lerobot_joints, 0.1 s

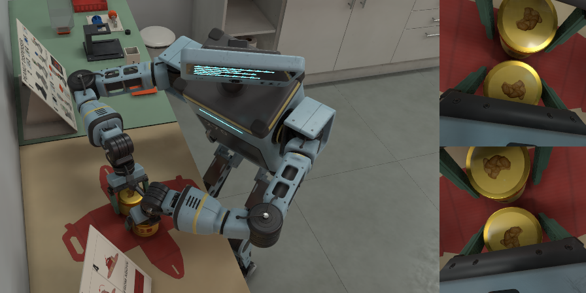R joints 108 47 -87 120 79 -69 1, 457 -123 28, 10 33 -94, 95 -30 0, 101. L joints 111 16 -88 91 94 -70 -37, 482 -48 29, -13 -37 -92, -95 32 1, 103. Torso joints 340. Base. Camera 1146 598 1249, -62 -38 -69, -59 80 10
{"right_j1.pos": 108.3, "right_j2.pos": 47.2, "right_j3.pos": -86.8, "right_j4.pos": 120.4, "right_j5.pos": 78.6, "right_j6.pos": -68.8, "right_j7.pos": 0.8, "right_grip.pos": 92, "left_j1.pos": 111.0, "left_j2.pos": 16.2, "left_j3.pos": -88.2, "left_j4.pos": 90.7, "left_j5.pos": 93.6, "left_j6.pos": -70.3, "left_j7.pos": -36.6, "left_grip.pos": 94, "t1.pos": 339.5, "forward.pos": 0.0, "left.pos": 0.0, "turn_left.pos": 0.0}

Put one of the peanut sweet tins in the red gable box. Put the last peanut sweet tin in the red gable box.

{"right_j1.pos": 108.3, "right_j2.pos": 47.3, "right_j3.pos": -86.8, "right_j4.pos": 120.4, "right_j5.pos": 78.6, "right_j6.pos": -68.9, "right_j7.pos": 0.8, "right_grip.pos": 95, "left_j1.pos": 111.0, "left_j2.pos": 16.2, "left_j3.pos": -88.2, "left_j4.pos": 90.7, "left_j5.pos": 93.6, "left_j6.pos": -70.3, "left_j7.pos": -36.6, "left_grip.pos": 94, "t1.pos": 339.5, "forward.pos": -0.1, "left.pos": 0.0, "turn_left.pos": 0.0}
